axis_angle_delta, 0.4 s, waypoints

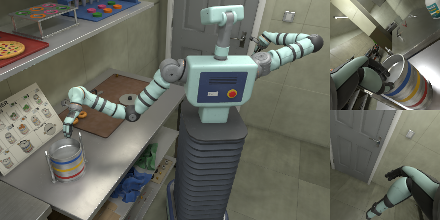R 457 -383 1169, 22 27 -94, 77 -63 0, 81, tips 13 -10 103, 18 89 104, 3 90 105. L -159 734 1032, -29 6 -96, 94 -16 -30, 15, tips 13 -25 104, 18 -54 106, 4 -53 105. Base. Camera -1177 403 1884, 81 -10 -57, -9 -99 4

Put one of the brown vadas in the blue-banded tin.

right position: 0.0 0.0 0.0
left position: 0.0 -0.1 0.1; rotation: -0.01 -0.52 -0.86 0.6; gripper: 5.4; thumb: 0.0 3.5 -0.1; index: -0.4 -3.5 -0.2; middle: 0.2 1.5 -3.7
